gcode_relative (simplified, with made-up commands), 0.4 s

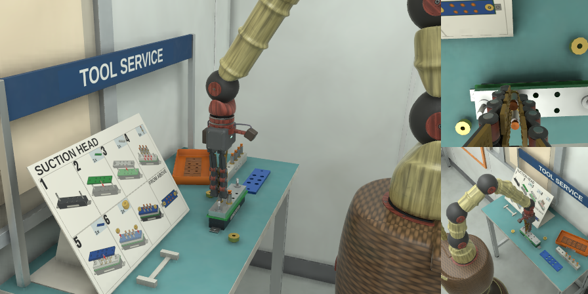R 532 -26 85, -1 0 -100, 12 -99 0, 8. Base. Camera 45 985 605, 41 -85 -34, -90 -44 3

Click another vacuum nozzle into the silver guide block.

G91 G1 X0.0 Y0.0 Z0.0 A0.0 B0.0 C0.0 S20.6
